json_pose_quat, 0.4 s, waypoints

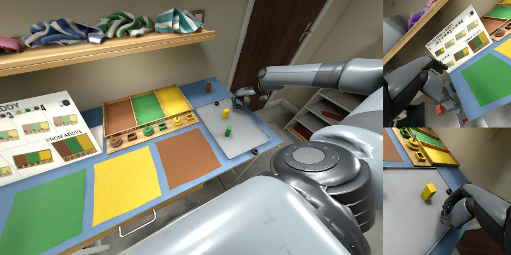R 499 -517 889, 1 0 -100, 89 45 1, 19, tips 17 28 123, 25 61 124, 6 65 124, -13 42 57. L 321 566 1106, 1 0 -100, -100 1 -1, 96, tips 17 13 122, 29 -106 123, 6 -107 125, -18 -107 121. Base. Head -26 52. Camera 118 -33 1391, 56 -27 -78, -44 -90 0
{"right": {"position": [0.499, -0.517, 0.889], "rotation": [0.002, 0.522, 0.853, 0.004], "gripper": 0.019, "thumb": [0.017, 0.028, 0.123], "index": [0.025, 0.061, 0.124], "middle": [0.006, 0.065, 0.124], "ring": [-0.013, 0.042, 0.057]}, "left": {"position": [0.321, 0.566, 1.106], "rotation": [0.001, -0.704, 0.710, -0.003], "gripper": 0.096, "thumb": [0.017, 0.013, 0.122], "index": [0.029, -0.106, 0.123], "middle": [0.006, -0.107, 0.125], "ring": [-0.018, -0.107, 0.121]}, "base": [0.000, 0.000, 0.000], "head": [-0.452, 0.902]}

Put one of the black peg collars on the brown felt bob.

{"right": {"position": [0.502, -0.479, 0.933], "rotation": [-0.001, 0.506, 0.862, 0.003], "gripper": 0.004, "thumb": [0.018, 0.043, 0.119], "index": [0.024, 0.053, 0.122], "middle": [0.006, 0.057, 0.121], "ring": [-0.013, 0.042, 0.056]}, "head": [-0.449, 0.901]}
